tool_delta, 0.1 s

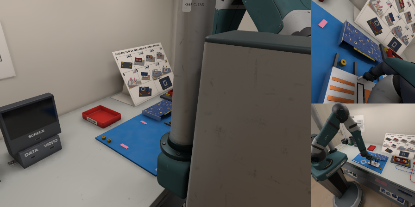R 149 448 771, 10 99 4, -36 0 93, 76, tips 13 3 125, 21 90 128, 4 99 125. Base. Camera 478, 1 43 90, 100 -2 0

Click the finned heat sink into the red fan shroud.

R496501479500500501484t506526499i500492501m500485500 B500500500
